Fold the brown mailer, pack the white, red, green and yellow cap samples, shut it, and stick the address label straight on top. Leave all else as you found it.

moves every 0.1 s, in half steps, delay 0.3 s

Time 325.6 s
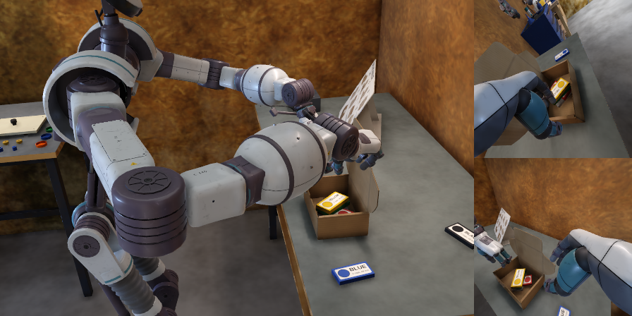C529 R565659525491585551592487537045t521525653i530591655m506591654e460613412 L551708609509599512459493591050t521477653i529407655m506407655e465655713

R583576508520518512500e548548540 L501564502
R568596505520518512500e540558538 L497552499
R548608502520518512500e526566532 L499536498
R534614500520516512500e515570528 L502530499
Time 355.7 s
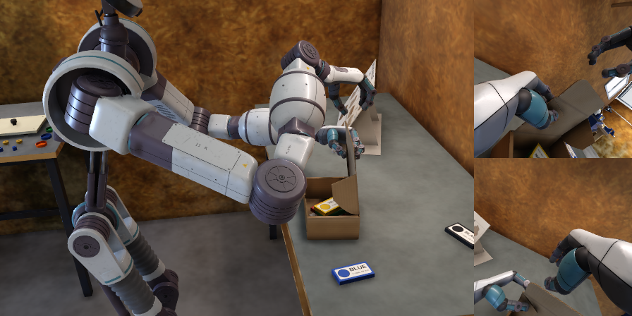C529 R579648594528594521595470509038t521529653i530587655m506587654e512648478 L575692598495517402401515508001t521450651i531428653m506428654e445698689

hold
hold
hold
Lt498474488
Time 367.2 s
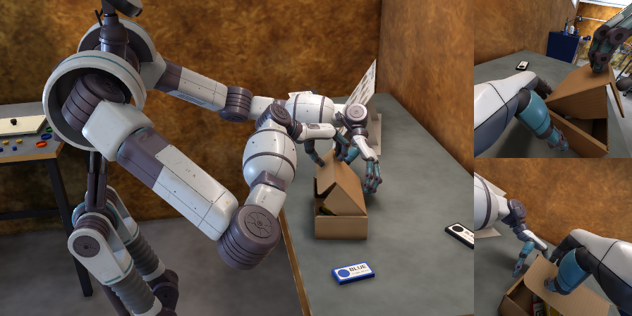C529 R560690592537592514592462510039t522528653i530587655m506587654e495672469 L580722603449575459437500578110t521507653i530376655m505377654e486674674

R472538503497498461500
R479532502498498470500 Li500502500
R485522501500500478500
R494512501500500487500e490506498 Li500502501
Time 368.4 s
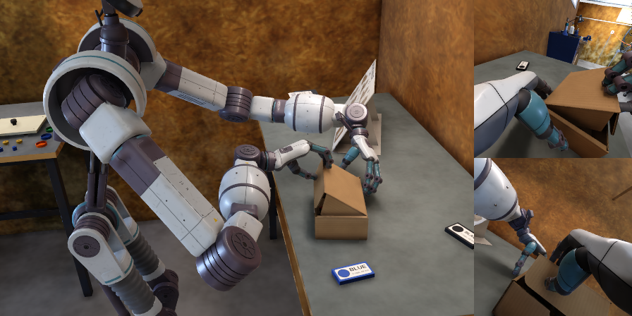C529 R553700593570570512569429512038t521529653i530587655m506587654e483684467 L580722603449575459437500578110t521507653i529376655m505377654e486674674

Li501503501
Rt500501501
Rt501501500i500498500
Rt501506500i500495500m500498500
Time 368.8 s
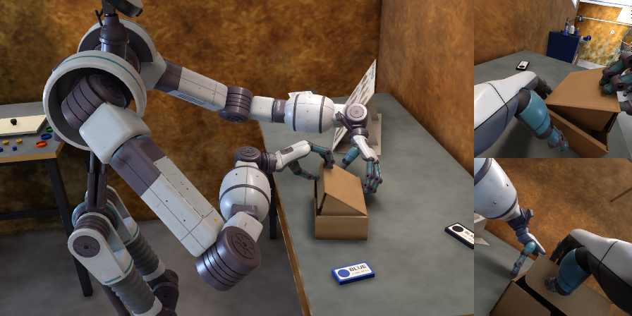C529 R554701593572569511568427512038t520529652i530587654m506587654e482685468 L580722603449575459437500578110t521507653i530376654m505377654e486674674

R503506501500500496500t502510498i500492499m500496499
R503512501500500491500t502509498i500494499m500497499
R500522500500500487500t501507499m500498500
R496524500498500488500t500502500i500498500
R492526502497500490500t500501500i500499500 Li501504501
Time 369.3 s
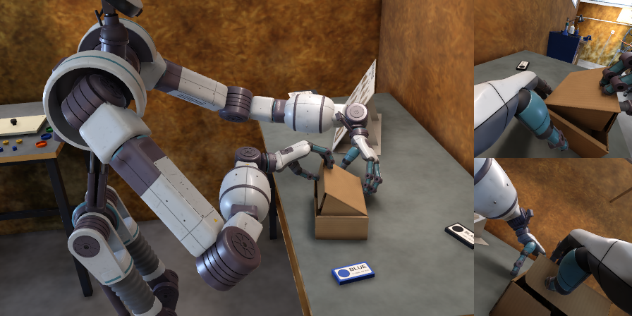C529 R554701593573568510567427512035t521530653i530585654m506586654e482685468 L581722603449575459437500578110t521507653i530376655m505377654e486674674

R493522504495500496500t499500500m500501500e497504504
R493518504t499499500i499500500
L497500499i501505501
Rt499499500
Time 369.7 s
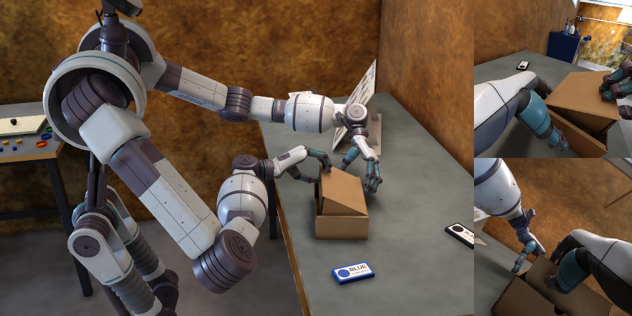C529 R553704593577563509562422513031t522533653i530584654m506584654e480688469 L581722603449575459437500578110t521507653i530376654m505377654e486674674

Ri501500500
hold
R502502499m500501500
R497506499502502508500
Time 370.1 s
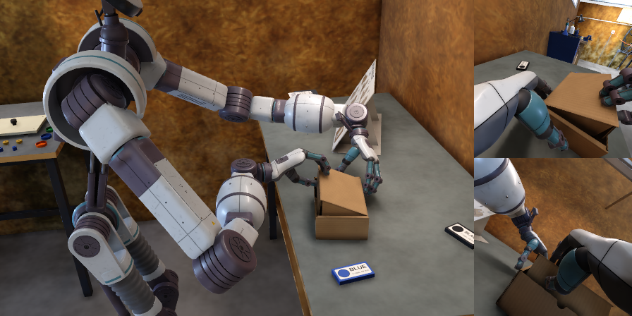C529 R552707593577563508561422514034t522531653i529584654m506585654e480688469 L581722603449575458437500578110t521507653i530377655m505377654e486674674

R493510499504504516500i500501500 Li502504501
R488514499508506523500
R488516499508508528500
R490518498506508533500t500499500e504504512
R491518500501504536500t500497501i499501501m500502501e512496510 Li500501500
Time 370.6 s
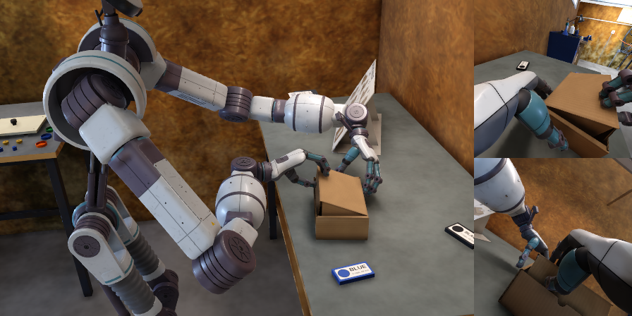C529 R551708593574567508566426512035t521530653i530585654m506586654e479689470 L580722603449575459437500578109t521507653i530378655m505377654e486674674

R494518501498500535500e514492506
R496510502498500522500i500501500e509494504 Li499499500
hold
Li499498499
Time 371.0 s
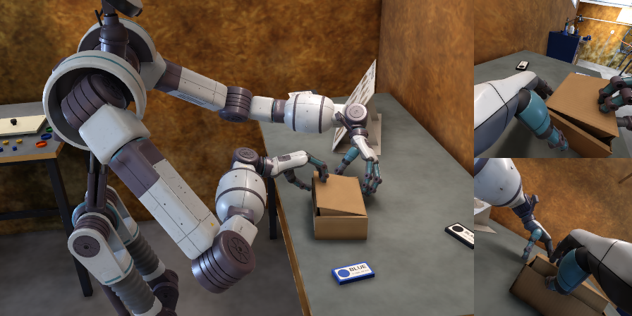C529 R548712593559580508580441506036t521530653i530586654m506587654e479690471 L580722603449575459437500578108t521507653i531380655m505377654e486674674

Li499498499
R500502500499500503500 L500500500
R498510501499500514500m500499499 Li500499500
R496514502498498522500m500498499
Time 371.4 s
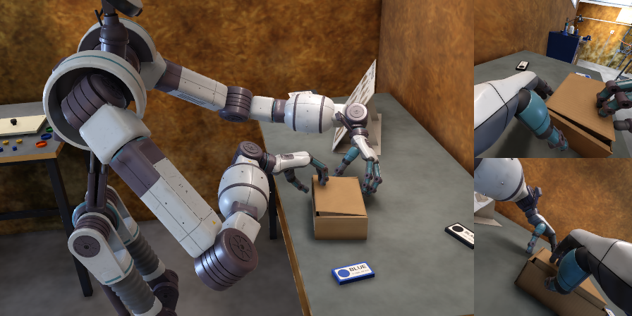C529 R547713593551586508585448506039t521528654i530587655m506588655e481689472 L580722603449575459438500578109t521507653i530379655m505377654e486674674

R498510501499498516500
hold
R499502498
Rm500498500
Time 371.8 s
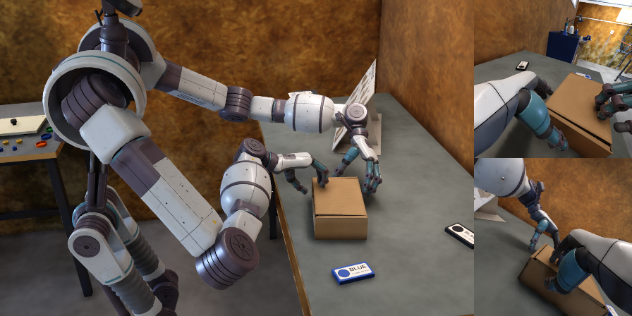C529 R547715593543590507590457507039t521528654i530587654m506588654e481689473 L580722603449575459438500578110t521507653i530377654m505377654e486674674

Rm500497500
R500504500
R500508500
R500508500
R500506500
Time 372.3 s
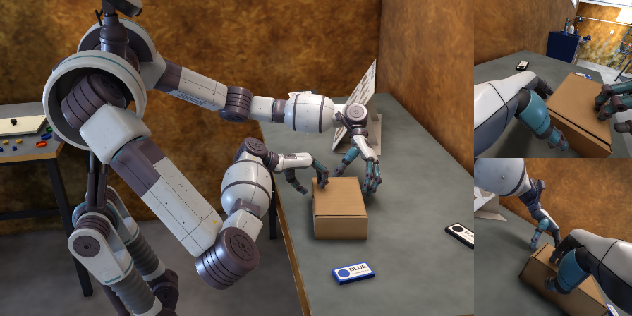C529 R547715593542590508590457508039t521528654i530587654m506588655e481689472 L580722603449575459438500578110t521507653i530377655m505377654e486674674

R500506500m501499499
hold
R500504500
Rm500499500
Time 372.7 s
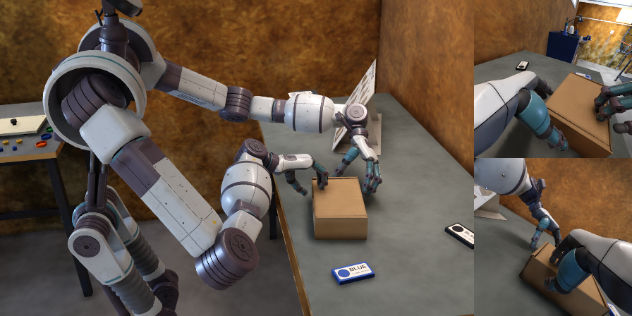C529 R547716593542590507590457508038t521528654i530587654m506587655e481689472 L580722603449575459438500578110t521507653i530377655m505377654e486674674

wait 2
R494482501 L515498503
R489458501 L529494507
R488438495m499500501e515484499 L531476508
R490434485e517476489 L521458509
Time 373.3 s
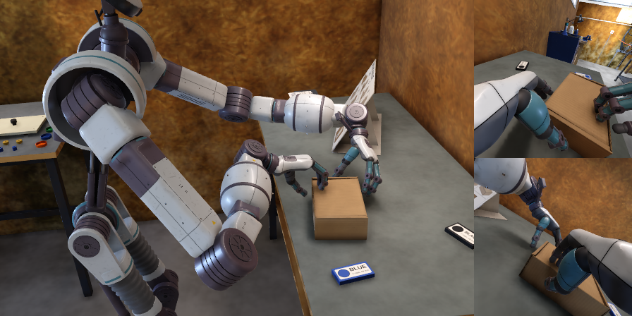C529 R547717593542590507590457507039t521528654i530587654m506587654e481689472 L580722603449575459438500578110t521507653i530377655m505377654e486674674

R491434466m500501500e514472475 L508438511
R493432456e508470464 L502426512
R495444457e504472464 L498434510
R498458470 L500452504
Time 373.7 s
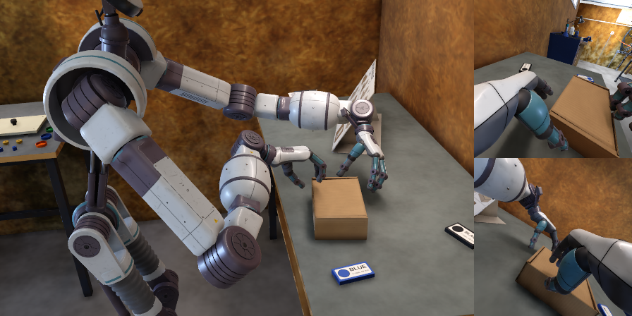C529 R544707592542590508590457507038t521528654i530587654m506587655e483687471 L585718604448575459438500578110t521507653i530377655m505377654e490670672

R500482482 L502478504
hold
hold
L500498500
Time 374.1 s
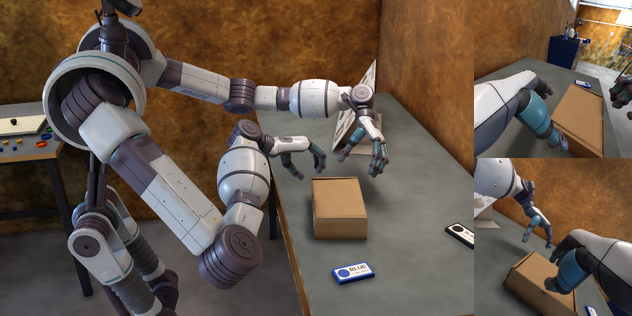C529 R543696584542590508590457508039t521528654i530587654m506587654e484681465 L585705606449576459438500578110t521507653i530377655m505377654e490666676

hold
R500500500
hold
R500498500
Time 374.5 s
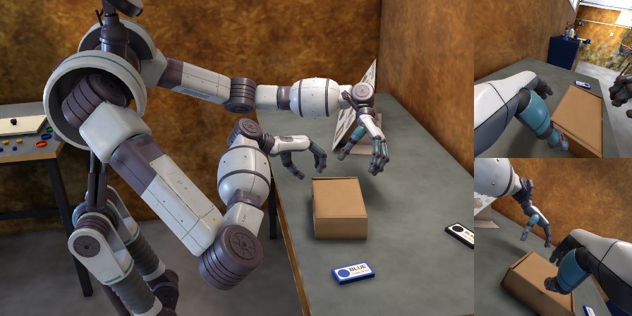C529 R543695583542590508590457508039t521528654i530587654m506587654e484681464 L586705607449575459438500578110t521507653i530377655m505377654e491666676

hold
hold
L499500498
hold
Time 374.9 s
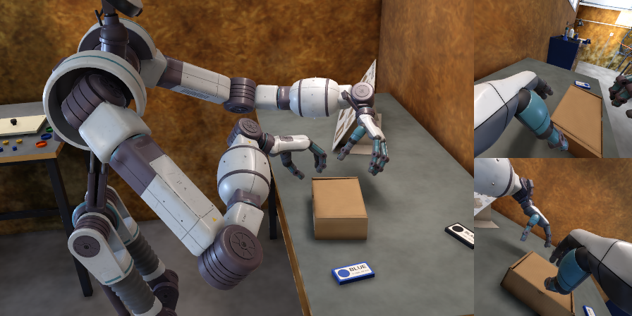C529 R543695583542590508590457508039t521528654i530587654m506587654e484681464 L586705606449575459438500578110t521507653i530377655m505377654e490666676

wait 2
Lt501502500i501498500m501499500
Lt501504499i502495500m502496500
Lt501506499i503496500m503494500
Li503496499m503494500
Lt500503499
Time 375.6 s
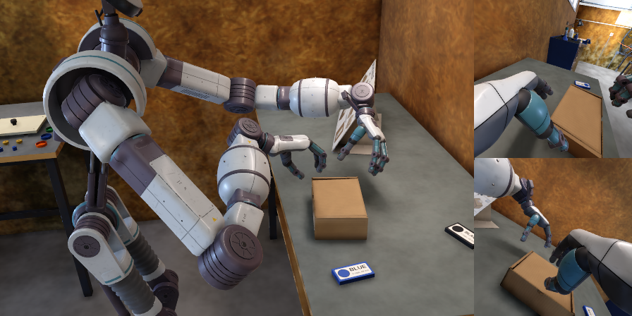C529 R543695583542590508590457508039t521528654i530587654m506587654e484681464 L586705606449575459438500578112t521508653i530376654m506377654e490666676

hold
hold
hold
hold
